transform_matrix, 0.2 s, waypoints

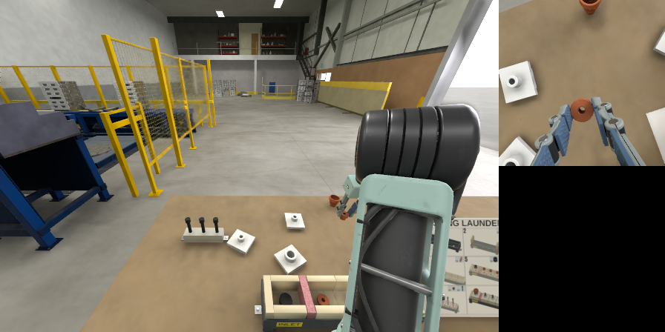R 522 -254 179, 26 -2 -97, -7 -100 0, 33. Base. Camera 11 135 653, 89 0 -46, 0 -100 0
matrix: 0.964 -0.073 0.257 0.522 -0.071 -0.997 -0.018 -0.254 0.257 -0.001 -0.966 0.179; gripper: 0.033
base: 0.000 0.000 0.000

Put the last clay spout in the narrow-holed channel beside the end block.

matrix: 0.967 -0.061 0.249 0.468 -0.061 -0.998 -0.007 -0.257 0.249 -0.009 -0.968 0.179; gripper: 0.021
